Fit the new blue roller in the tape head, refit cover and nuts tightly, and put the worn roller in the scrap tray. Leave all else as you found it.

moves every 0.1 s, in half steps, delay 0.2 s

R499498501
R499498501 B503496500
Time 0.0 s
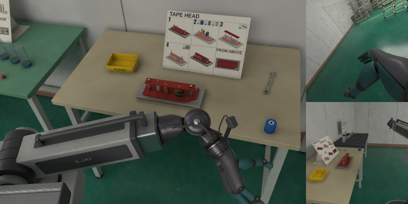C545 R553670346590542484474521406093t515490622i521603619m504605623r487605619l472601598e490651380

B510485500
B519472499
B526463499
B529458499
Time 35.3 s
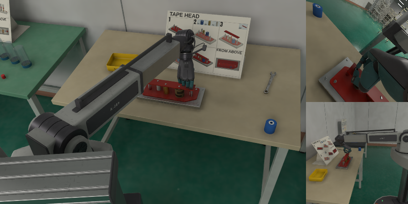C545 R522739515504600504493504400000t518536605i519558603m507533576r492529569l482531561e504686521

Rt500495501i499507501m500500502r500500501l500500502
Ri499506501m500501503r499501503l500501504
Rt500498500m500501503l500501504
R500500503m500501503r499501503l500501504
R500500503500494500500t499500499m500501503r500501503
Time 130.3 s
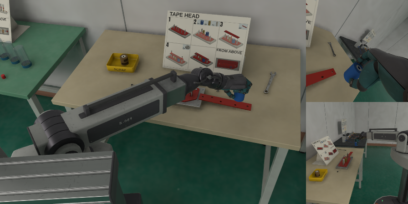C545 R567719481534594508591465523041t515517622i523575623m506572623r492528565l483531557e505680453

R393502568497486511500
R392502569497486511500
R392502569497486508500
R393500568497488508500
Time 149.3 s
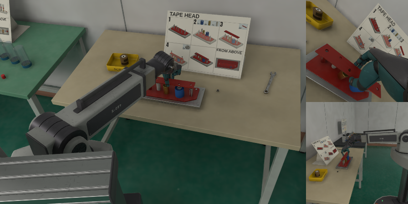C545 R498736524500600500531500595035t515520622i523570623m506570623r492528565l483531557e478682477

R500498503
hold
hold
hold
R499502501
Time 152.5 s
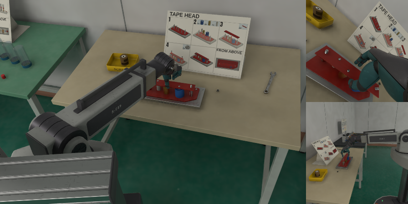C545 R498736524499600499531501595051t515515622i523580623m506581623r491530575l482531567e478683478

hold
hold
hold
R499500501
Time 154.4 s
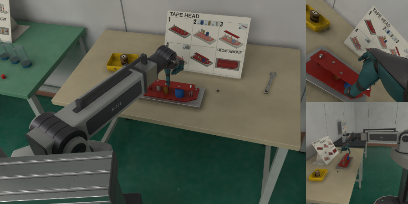C545 R502729524499600499533501595058t515495622i516599620m507536587r491532578l482532570e481677478

R605500504500524497500t500511487i500491491
R614500506500528500500t501509487i501490486
R623500506500532500500t501509490i501490486
R624502504500534497500t501509494i501490492
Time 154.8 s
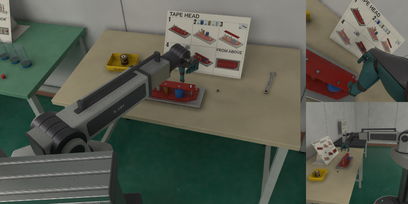C545 R521729525499600499544501590038t515509616i515588619m507536587r491532578l482532570e495677480

R620508506500534497500t501510496i501490497
R600538505500530497500t501510497i501490499
R575572502500528497500t501510498i501494499
R538590502500522497500t501503499i501494499
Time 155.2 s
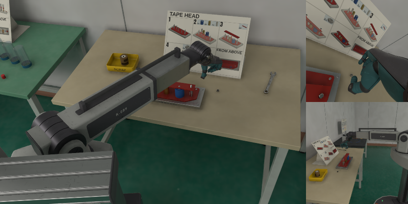C545 R550731525499600500566501575018t517522605i517573606m507536587r491532578l482532570e518680486

R511594503500516497500t500501500
R499584501
R496570501t500502500
R497552500t500499500i500499500
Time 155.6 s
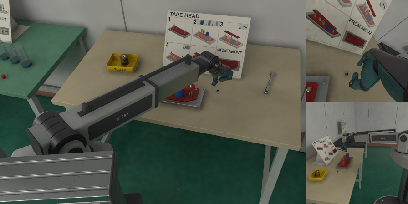C545 R557749525499600500576501565009t517528604i518567605m507536587r491532578l482532570e520697488

R499536501t501503499i501495498m500499498r500499498l501500499
R499520501t500501500i500499500m499500500r500500499l501501501
R499508501t500502499i500498499l501500500
R499504501t500500501i500502501m500501501l500500501
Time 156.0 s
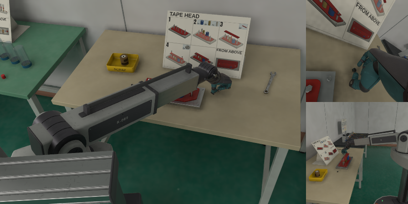C545 R557759525500600500576500565007t517528604i518565605m507536586r491531578l482532570e520703488

Ri500502501l500500501
hold
hold
hold
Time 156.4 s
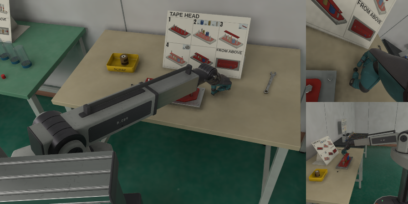C545 R557760525500600500576500565006t518530604i518565605m506537587r491532578l482532570e520704488

R499502501500502500500t500504499i500496499
R499504501500504500500t500505500i500495499
hold
Rt500503500i501495499
R499500501i501495499
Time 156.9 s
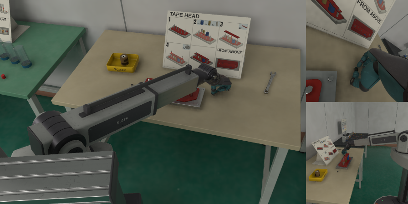C545 R557761525500600500577500563001t518533604i518562604m506537587r491532578l482532570e520705488

Rt500502500
Rt500499499i500499499
Rt500501498i500498499m500499497r500499497l501500498
Rt500502498m500498496r500499496l501499497
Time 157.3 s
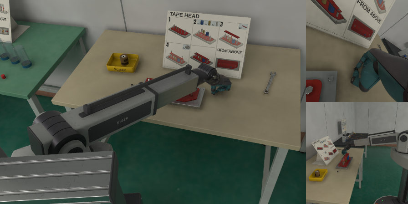C545 R557761525500600500577500563000t518535604i519558604m506537587r491532578l482532570e520705488

Rt500504498i500496498m500498496r500499496l502499496
Rm500498496r500499496l501499496
Rt500504498i501495498m500498496r500499496l501500497
Rm500499496r500499496l501500497
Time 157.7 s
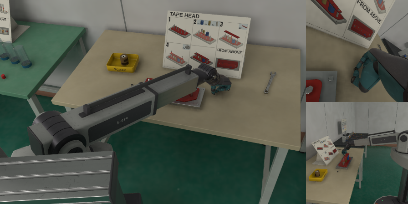C545 R557761525500600500577500563000t518536604i519557603m507535583r492531575l483531567e520705488

Rt500504498i501494497m500499496r500499496l501500496
Rm500499496r500499496l501500496
R500494503m500499496r500499496l501500496
R500482503t500503498i501495497m500499496r500499496l501500497
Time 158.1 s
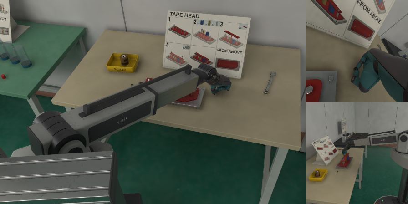C545 R557760525500600500577500563000t518536604i519558604m507533578r492529571l483531562e520705488

R499466501m500499496r500500496
R499452501m500500496r500500496
R500438503499496499500
R499428501499490499500
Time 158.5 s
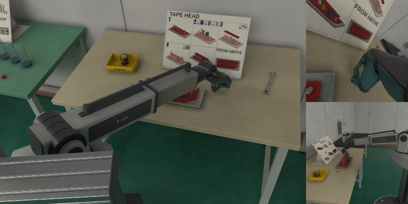C545 R557755525500600500577500563000t518536604i519557603m507532573r492529566l483531558e520702488

R486416497500480500500i501496498r500501498
R468414493501468501500
R437436484500456503500
R413464473499450501500
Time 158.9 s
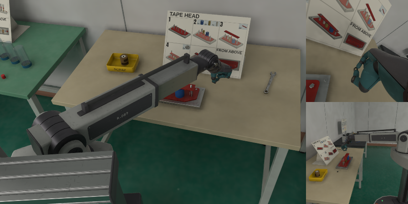C545 R555739524500600500570500571000t518536604i519557604m507533571r492529565l483531557e520689486

R406484472500454500500
R413496473501462501500
R425502478500470503500
R438504482500478503500m500500501l500500502
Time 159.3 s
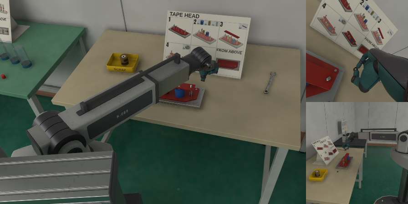C545 R538732519501600500543500590000t518537604i519557604m507533571r492529565l483531557e511680478

R451506487499488501500
R462506490499494501500
R477504497
R492504500
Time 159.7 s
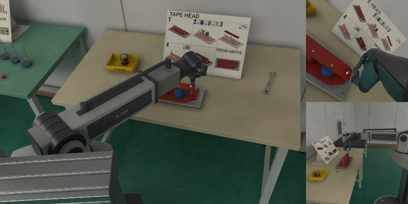C545 R525733516501600500531500595000t518537604i519557604m507533572r492529565l483531558e502680472

R499502501
hold
R499500501
hold
hold
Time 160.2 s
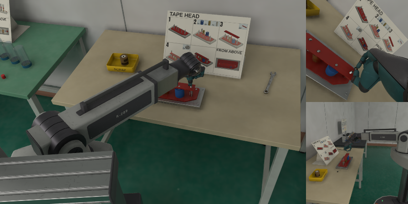C545 R523733515500600500530500595000t518537604i519557604m507533572r492529565l483531558e500681471

R501508501500500508500
R501516501501500516500
R503518500501500518500
R500514500501500516500
R500510500
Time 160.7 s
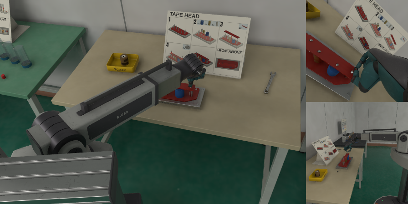C545 R523735515493600500530502595000t518537604i519557604m507533572r492529565l483531558e503682471

R500508503
R500506503
R499506501
R499506501
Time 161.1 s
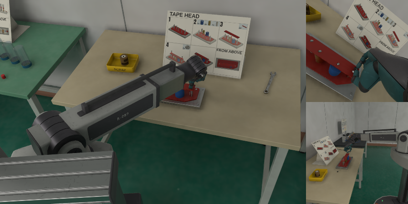C545 R523737515488599501530503595000t518537604i519557604m507533572r492529565l483531558e506684471

R500506503
R500506503
R499506501
R499504501
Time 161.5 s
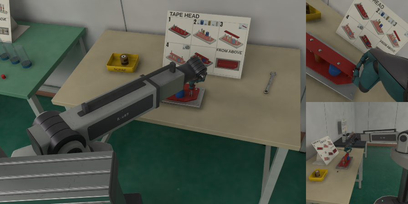C545 R523738515488599501530503595000t518537604i519558604m507533572r492529565l483531558e506685471

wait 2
Rt500501499i500498499r500500499
R499502501499498499500t500500501i500499500r500500501l500500501
R499502501499494496500t500499500i500501500r499500500l500500499
R499500504499490493500r500500499l500500499
R499498504500480489500t500498500i500502501r500500499l501500500
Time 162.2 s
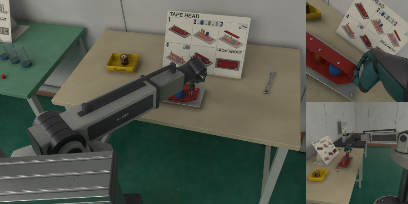C545 R523739515488599501530503595000t517537604i519558604m507533572r493529565l483530558e506686471

R499496504503462486500t500498500i500503501m500500501r500500501l500500501
R499494504503436489500t500494501i499506501m500500502r500500502l500500502
R499492504503414492500t500496500m500501508r499501507l500500502
R500494506503404497500i499504500m500502509r499501507l500501508
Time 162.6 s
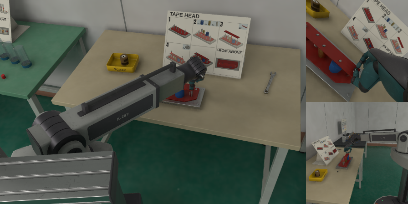C545 R523739515496600499514501599000t517535605i519559604m507533572r492529565l482530558e506685471

R500498506501400501500m500503509r499501508
R499500504501400501500t500500499m499503507r500501506l500502507
R499502504500402500500m500501503r500501503l500501502
R499504504500402500500m500501503r500501502l500501505
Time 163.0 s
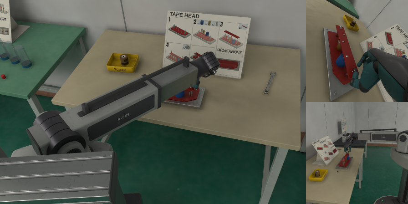C545 R523738516501600500441500581004t518531605i518565605m507535582r491530574l482531565e524685482

R496506504500400500500
R496508504501400496500r500500501l500501502
R497508503501406493500l500500501
R497504503500434494500l500500501
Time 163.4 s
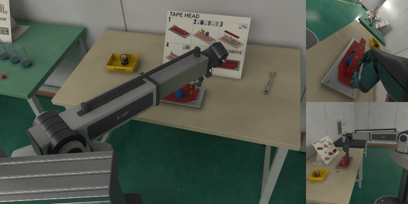C545 R523738516502600502405501530005t518531604i518565605m507536586r491531577l482532569e531686494

R497500503500466497500
R499500501499486499500
hold
hold
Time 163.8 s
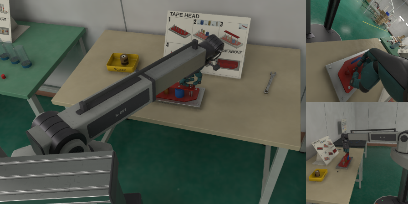C545 R523739517504600505402505481005t518531604i518565605m507536586r491531578l482532570e529686506

R499500501
hold
hold
R499500501501490499500t500502500i500499500
R497500500500482497500t500505500i500495499
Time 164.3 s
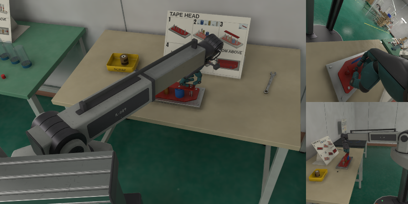C545 R522739517504600504402505479005t518531604i518565605m507536586r491531578l482532570e529686506

hold
R499500501500496500500i501496499
Ri501496499
Ri501496499
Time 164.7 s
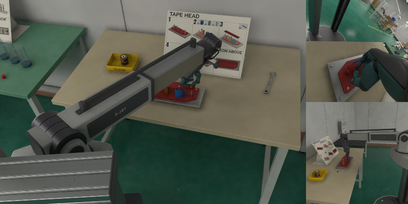C545 R522740516505600505404506471000t518535604i518561604m507536586r491531578l482532570e528686508

R499500501500502500500t500496500i500498500
R499500501500506500500t500501499i500498499m500500499r500500499l501500499
R501500501499520501500t500502498m500499497r500499496l501500497
R501500501499538504500t500505498i500497498m500498496
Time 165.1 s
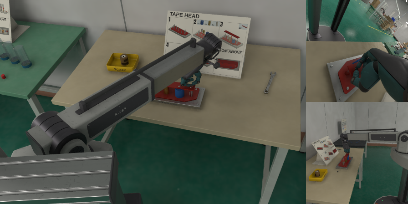C545 R522739516505600505404506472000t518534604i519558604m507536586r491531578l482532570e528686508

R503502503496568507500i500497499m500498496r500499496l501500497
R503502500494598508500m500499497r500499496
R503502500497612506500t501504499i501496499m500499497r500499496l501499498
R501502499499614504500t501504498i501495498m500499497r500499496l501499498
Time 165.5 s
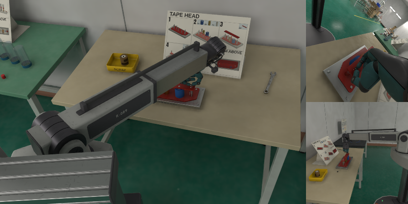C545 R523739517502600501401502510000t518536603i519558603m507534582r492530575l482532567e531686502

R501504499499616501500t500505497i501494497m500499497r500499496l501500498
R499504499500614500500t500506496m500499497l501500498
R497504497501616499500t500507496i501493496m500500497r500500497l501500498
R497504497500616497500m500500497r500500497l501500498
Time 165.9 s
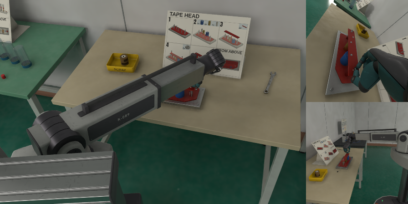C545 R524739516500600499441501581000t518536604i519557603m507533579r492529571l483531564e526686483

R497506497499614499500t501508495i502492496m500500497r500500497l501500498
R497506497499614499500t501509494i502491495m500499497r500500496l501500498
R496506499500608497500
R493506499499602496500t500510494i501490495m500499497r500500496l501500498
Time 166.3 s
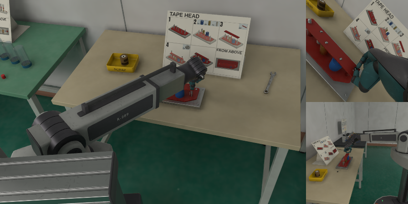C545 R524739515499600499522501598000t518536604i520557603m507533575r492529568l483531561e506686472

R492506500497600497500
R493506501497600497500m500500497r499500497l501500498
R493506501497602497500
R494506503497608497500
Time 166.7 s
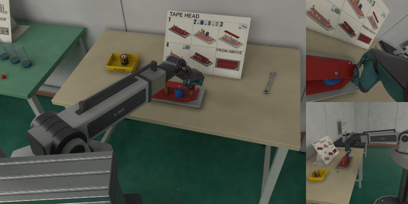C545 R523739514499600500583501556000t517537604i519558603m507532572r492529565l483531558e488685476

R494506503497614497500
R496506504497616497500
R494506506496616499500
R496506507497614500500
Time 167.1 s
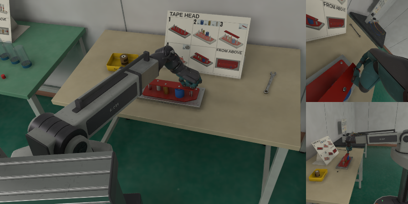C545 R522739514500600501595500469000t517537604i519558603m507532570r492529564l483531557e481686498

R497506506499614501500
R499506507501614499500
R499506507504616499500
R499506507507616499500
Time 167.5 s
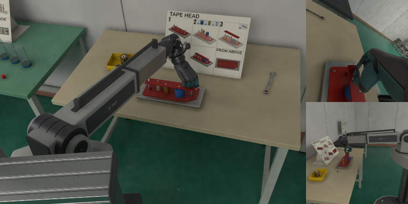C545 R521739515501600502550501413000t518537604i519557604m507532570r492529564l483531557e489686513

R500506506507594499500
R500504503504548501500
R500504503501514501500t502511493i502491495m500500499r500500498
hold
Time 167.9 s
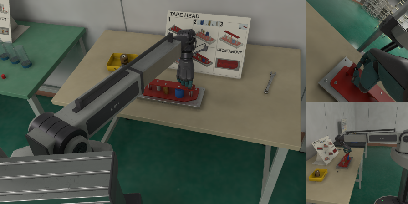C545 R521739516506600505479506402000t517537604i519557603m507532570r492529564l483531557e505686521

hold
R501500501500500500500
hold
hold
hold
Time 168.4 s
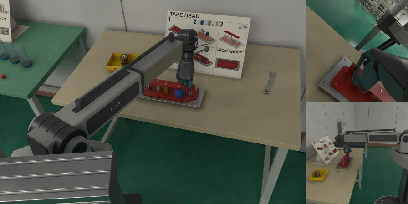C545 R521739516506600505477507403000t518537605i521557603m507532570r492529564l483531557e507686521

R500500500
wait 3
R501502501500498500500t500509495i500493496r500500499l500500501
R501504501499496501500t500503498i500498499r500500499l501500500
R501504501499494501500t500499500i500501500r499500500l501500500
R501504501499490501500r499500500l501500500
R501500501497478500500t500498500r499500500
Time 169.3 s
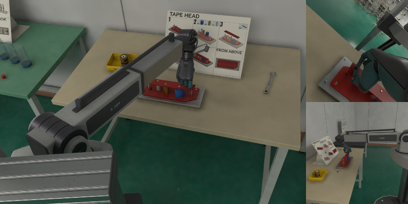C545 R521739516505600505478506403000t518537605i521557603m507532570r492529564l483531557e507686521

R501496501496462501500i500502501r500500499
R500494500494432503500t500496500i500504501r500500499
R500492497493404504500t500494501i499507502m500501507r500501506l500501504
R500494497493390501500t500496500i498506501m500502509l500500505
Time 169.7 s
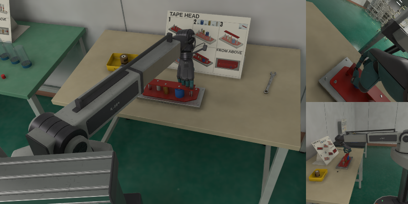C545 R522739516504600504494504400000t518535604i521558604m507532570r492529564l483530557e503686521

R500498497496388501500m500502509l500501509
R500500497499388499500t499500499i498501500m499503509r499502508l500500505
R500500497501388499500m499502507l500500506
R501500499501386499500m499502506r499501506l500500505
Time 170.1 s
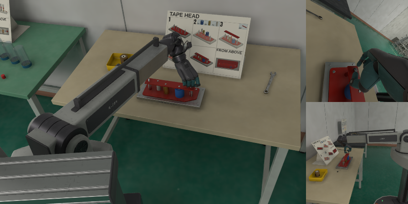C545 R522738515499600500564501423005t518530605i519565605m507534578r492529570l482531562e489685513

R503500500503386500500m500501503r500501503l500502506
R503500500503388500500
R503500500503388500500m500500502l500501502
R504500501503390500500
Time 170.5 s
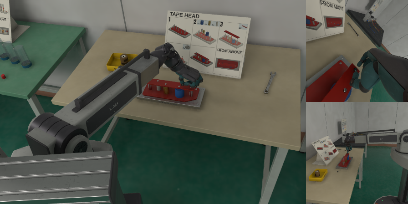C545 R522738515499600499600501496006t517530604i518565605m506536585r491531577l482531568e481685492

R503498503504396501500m500500501
R504498504504398501500
R504498504504398501500
R503498506504396501500
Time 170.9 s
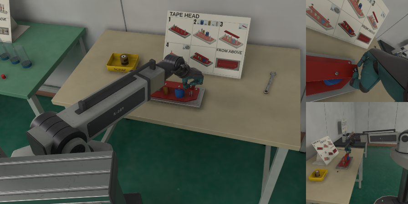C545 R523738514500600498573502569006t517530604i518565605m506536587r491532578l482532570e489684476

R501498507503390503500
R501498507503388503500
R501498507504386504500
R499500507501386504500
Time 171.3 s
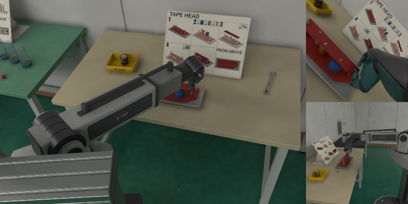C545 R523738515502600498494502600006t517530604i518565605m506536587r491532578l482532570e512685473

R497500506500388503500
R497502503500388503500
R497504503501386501500
R496506504501386496500
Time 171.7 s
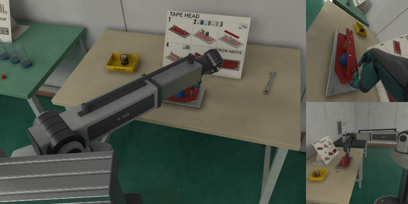C545 R523738516502600500422501563006t517530604i518565605m506536587r491532578l482532570e528685488

R496508504501388493500
R494506503500412494500
R497502503500448497500
R499500501499476499500
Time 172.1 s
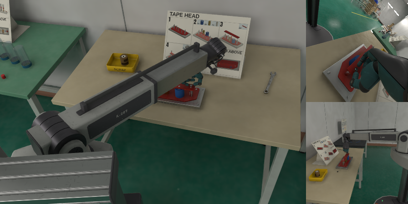C545 R523739516504600504400504496006t517530604i518565605m506536587r491532578l482532570e530686502

hold
hold
R499498501500490500500t500502500i500498500
R499498501501484499500t500505500i500495499
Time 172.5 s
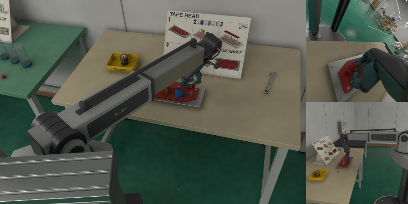C545 R523740516505600505404506471006t517530604i518565605m506536587r491532578l482532570e528686508

R499500501500488497500
Ri501495499
Rt500502500i501495499
Ri500499500
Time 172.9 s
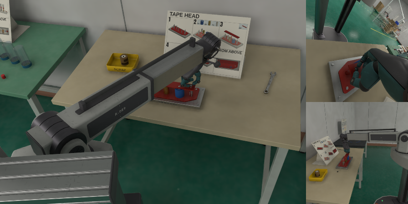C545 R522740516505600506407507464000t517534604i518561604m506536587r491532578l482532570e527686509

R501500501500502500500t500502500i500501500
R501500501500506500500t500500499i500497498
R500500503500520503500t501501498i501494497m500499497r500499497l501500498
R500500503499538504500t501502498m500498496r500499496l501500497
